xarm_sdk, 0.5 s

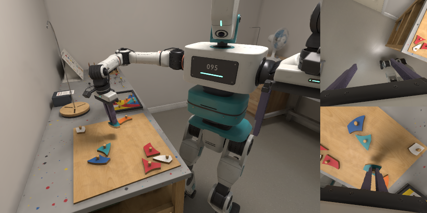R 413 -375 108, -14 1 -99, -4 -100 0, 12. L 409 318 310, 0 0 -100, 0 -100 0, 128. Base. Camera 850 295 573, -69 -57 -46, -63 78 -2
right.set_servo_cartesian([412.6, -375.2, 107.5, -179.8, 8.1, -2.3])
right.set_gripper_position(82)
left.set_servo_cartesian([408.6, 317.7, 310.3, 180.0, 0.0, 0.1])
left.set_gripper_position(850)
base.move(0.0, 0.0, 0.0)

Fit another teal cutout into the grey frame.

right.set_servo_cartesian([321.9, -510.9, 107.6, -180.1, 8.9, 23.4])
right.set_gripper_position(0)
left.set_servo_cartesian([408.9, 317.3, 310.6, 180.0, 0.0, 0.1])
